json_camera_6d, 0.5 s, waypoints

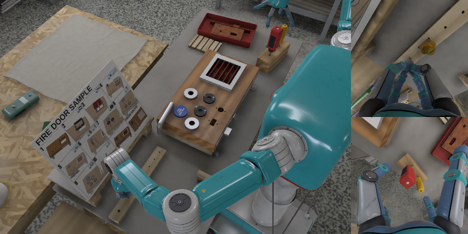R 430 -431 1496, 1 61 80, 61 -63 48, 100, tips 0 -57 123, 96 0 109, 0 57 123, -90 0 114. L -176 269 1238, 1 60 80, 48 -70 52, 2, tips 0 6 123, 8 0 123, 0 -10 123, -8 0 123. Base. Camera 1229, -1 -60 -80
{"right": {"position": [0.430, -0.431, 1.496], "rotation": [-0.793, -0.482, 0.372, 0.609, -0.633, 0.477], "gripper": 0.100, "thumb": [0.000, -0.057, 0.123], "index": [0.096, 0.000, 0.109], "middle": [0.000, 0.057, 0.123], "ring": [-0.090, 0.000, 0.114]}, "left": {"position": [-0.176, 0.269, 1.238], "rotation": [-0.875, -0.384, 0.296, 0.484, -0.701, 0.523], "gripper": 0.002, "thumb": [0.000, 0.006, 0.123], "index": [0.008, 0.000, 0.123], "middle": [0.000, -0.010, 0.123], "ring": [-0.008, 0.000, 0.123]}, "base": [0.000, 0.000, 0.000]}

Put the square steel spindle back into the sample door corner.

{"right": {"position": [0.430, -0.431, 1.496], "rotation": [-0.793, -0.482, 0.372, 0.609, -0.633, 0.477], "gripper": 0.100, "thumb": [0.000, -0.057, 0.123], "index": [0.096, 0.000, 0.109], "middle": [0.000, 0.057, 0.123], "ring": [-0.094, 0.000, 0.110]}, "left": {"position": [-0.176, 0.253, 1.218], "rotation": [-0.875, -0.384, 0.296, 0.485, -0.702, 0.523], "gripper": 0.000, "thumb": [0.000, -0.008, 0.114], "index": [-0.012, 0.000, 0.110], "middle": [0.000, 0.012, 0.109], "ring": [0.012, 0.000, 0.109]}, "base": [0.000, 0.000, -0.001]}
